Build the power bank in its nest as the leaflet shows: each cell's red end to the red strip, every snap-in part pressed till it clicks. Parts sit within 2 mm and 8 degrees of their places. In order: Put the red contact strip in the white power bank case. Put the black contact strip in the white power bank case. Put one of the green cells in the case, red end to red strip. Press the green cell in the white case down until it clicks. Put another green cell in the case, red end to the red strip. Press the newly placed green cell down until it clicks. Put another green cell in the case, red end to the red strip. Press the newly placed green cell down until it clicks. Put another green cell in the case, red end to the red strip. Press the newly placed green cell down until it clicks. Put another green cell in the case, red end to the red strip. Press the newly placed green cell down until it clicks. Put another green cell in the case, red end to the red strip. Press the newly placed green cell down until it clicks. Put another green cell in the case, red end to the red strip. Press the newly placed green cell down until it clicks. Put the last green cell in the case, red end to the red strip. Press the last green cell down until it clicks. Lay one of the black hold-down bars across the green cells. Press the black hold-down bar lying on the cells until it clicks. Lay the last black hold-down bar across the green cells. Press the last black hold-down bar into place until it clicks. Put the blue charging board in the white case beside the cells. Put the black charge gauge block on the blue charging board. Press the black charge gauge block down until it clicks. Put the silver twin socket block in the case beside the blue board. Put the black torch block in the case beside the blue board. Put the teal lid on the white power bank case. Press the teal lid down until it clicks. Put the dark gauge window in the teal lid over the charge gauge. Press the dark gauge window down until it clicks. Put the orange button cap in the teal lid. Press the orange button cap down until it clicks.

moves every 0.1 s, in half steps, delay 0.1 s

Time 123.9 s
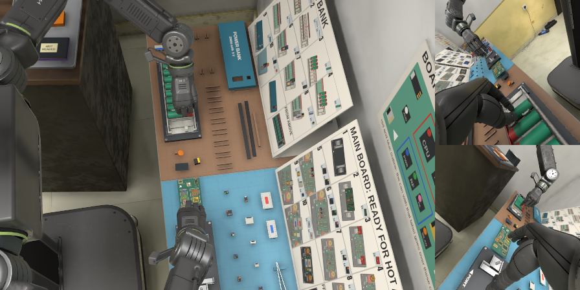C567 R488801322500600500493500600081t513490603i518589604m503590605r489590602l476588586e469729234 L482809405500600500488500599000t513470605i514456606m505463563r491466556l482467550e420735457

L497500499t500497499i500503499m500500499
L497508499t500492497i501507497r500500499l500500499
L497516499t501494498i501505499m500500497r500500497l500500498
L497522499i500503499e513502496
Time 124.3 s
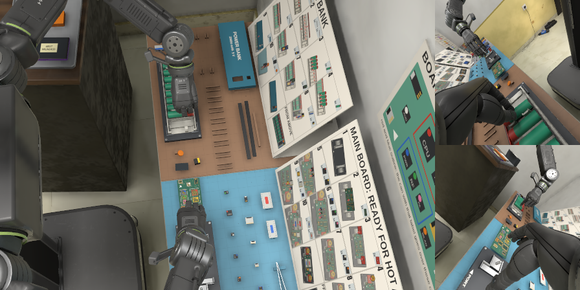C567 R488801322500600500493500600081t513490603i518589604m503590605r489590602l476588586e469729234 L481810405500600500488500599000t512468605i514459605m505463562r491466556l482467550e420735457

L497524499t501495499i500501500m500500498l500500498e511506495
L498522501t501490497i501508497m500500498r500500499e509506496
Re500502500 Lr500499498l500499499e507504497
Li502510496m500500498l500499499
